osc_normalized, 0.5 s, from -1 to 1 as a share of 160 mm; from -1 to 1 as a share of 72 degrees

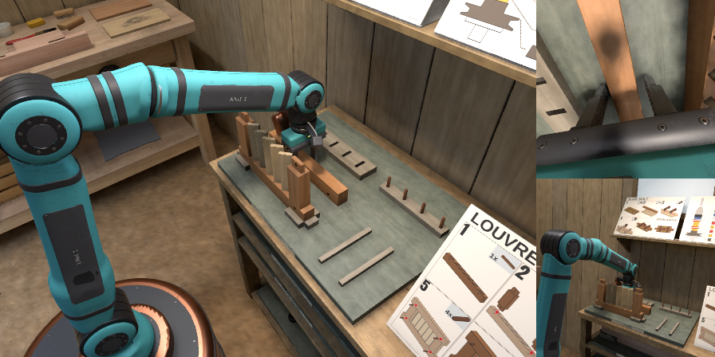R 705 -2 54, 1 -1 -100, -100 0 -1, 54. Base. Camera 246 -649 771, 33 64 -70, 84 -54 -9

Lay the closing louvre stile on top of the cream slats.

[0.003, 0.000, 0.001, 0.000, -0.003, 0.000, 1.00, 0.000, 0.000, 0.000]
